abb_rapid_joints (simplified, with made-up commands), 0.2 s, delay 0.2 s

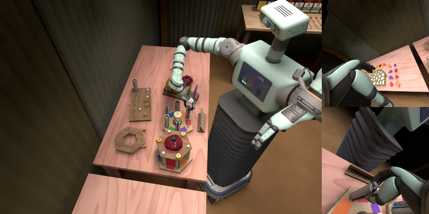R joints 40 72 -65 116 126 -71 -63, 282 -221 991, 2 1 -100, -50 86 0, 24, tips 13 20 104, 20 57 105, 5 57 106. L joints 119 86 -68 86 141 -122 72, 422 342 1529, 0 0 -100, -100 0 0, 81, tips 13 10 103, 18 -89 104, 3 -90 105. Torso joints 411. Base. Camera 791 481 1987, -27 -60 -76, -90 44 -3
T_ROB_R: MoveAbsJ [39.6,71.8,-64.6,115.8,126.1,-70.9,-63.4], v10, fine, tool0;
T_ROB_R: g_MoveTo 24.2;
T_ROB_R: Set_thumb [12.5,20.0,104.4];
T_ROB_R: Set_index [20.3,57.0,105.1];
T_ROB_R: Set_middle [4.9,56.6,105.6];
T_ROB_L: MoveAbsJ [118.8,85.9,-67.8,86.2,140.6,-122.0,71.5], v10, fine, tool0;
T_ROB_L: g_MoveTo 80.6;
T_ROB_L: Set_thumb [12.7,10.3,103.3];
T_ROB_L: Set_index [17.8,-89.0,104.3];
T_ROB_L: Set_middle [3.5,-89.5,105.2];
Set_torso [411.3];
Set_base [0.0,0.0,0.0];

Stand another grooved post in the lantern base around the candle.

T_ROB_R: MoveAbsJ [39.5,71.9,-64.6,115.8,126.1,-70.9,-63.5], v10, fine, tool0;
T_ROB_R: g_MoveTo 40.2;
T_ROB_R: Set_thumb [12.5,12.2,104.4];
T_ROB_R: Set_index [20.3,65.7,105.1];
T_ROB_R: Set_middle [4.9,66.2,105.5];
T_ROB_L: MoveAbsJ [118.9,85.9,-67.8,86.3,140.6,-122.0,71.5], v10, fine, tool0;
Set_base [0.0,0.1,0.0];
